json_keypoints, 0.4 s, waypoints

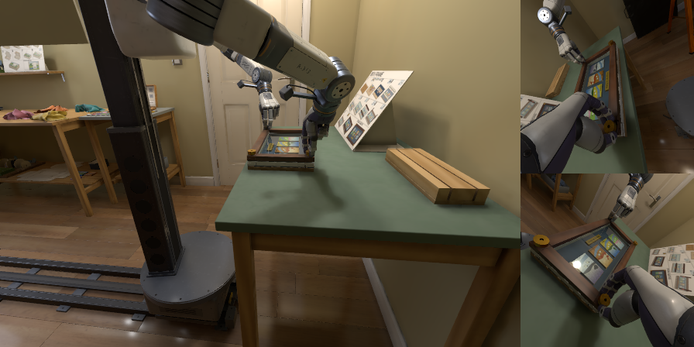R 481 -242 863, -1 0 -100, 3 100 0, 17, tips 14 30 124, 24 62 125, 6 63 125, -10 42 57, -22 42 51. L 383 132 862, 1 1 -100, -19 98 0, 17, tips 15 -30 124, 24 -61 125, 7 -63 125, -10 -42 56, -22 -41 51. Base. Camera 303 -887 1078, 4 92 -40, 100 -6 -3
{"right": {"points": [481.4, -241.9, 982.6, 480.1, -260.6, 862.6, 481.1, -223.3, 862.6], "thumb": [14.4, 30.1, 123.8], "index": [24.2, 62.2, 124.8], "middle": [5.7, 62.5, 124.8], "ring": [-10.1, 41.7, 56.5], "little": [-21.7, 41.7, 51.0]}, "left": {"points": [382.1, 130.8, 981.6, 379.3, 149.8, 861.7, 386.4, 113.2, 861.5], "thumb": [15.1, -29.7, 124.1], "index": [24.1, -61.4, 125.4], "middle": [6.5, -62.5, 125.1], "ring": [-10.2, -41.9, 56.4], "little": [-21.6, -40.9, 51.4]}, "base": [0.0, 0.0, 0.000]}

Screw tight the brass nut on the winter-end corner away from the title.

{"right": {"points": [480.3, -241.1, 982.4, 473.6, -250.6, 862.4, 486.0, -232.1, 862.3], "thumb": [17.1, 49.0, 117.6], "index": [22.6, 54.1, 122.1], "middle": [5.4, 53.6, 120.9], "ring": [-10.5, 41.5, 56.9], "little": [-21.3, 41.8, 50.8]}, "left": {"points": [382.6, 132.7, 981.2, 386.8, 143.3, 861.2, 378.7, 122.2, 861.2], "thumb": [16.4, -48.3, 118.1], "index": [22.1, -50.8, 121.9], "middle": [6.1, -52.3, 120.8], "ring": [-10.0, -41.8, 56.3], "little": [-20.9, -40.1, 52.1]}, "base": [0.1, 0.0, 0.000]}
